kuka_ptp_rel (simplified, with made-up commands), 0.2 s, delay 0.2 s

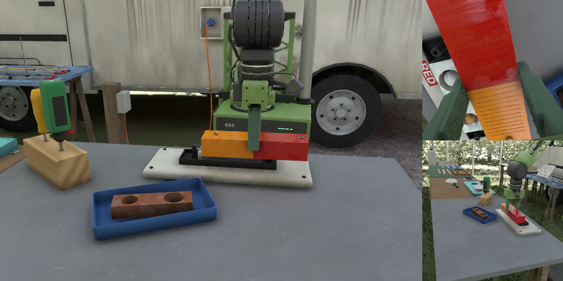R joints -8 28 114 0 37 -87, 742 96 98, 0 0 -100, 100 9 0, 54. Torso joints 571. Base. Camera 1478 186 383, -91 -23 -35, -24 97 -1

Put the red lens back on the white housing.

PTP_REL {A1 1.96, A2 -1.12, A3 3.04, A4 -0.02, A5 -1.92, A6 -1.93}
GRIP(43.7)
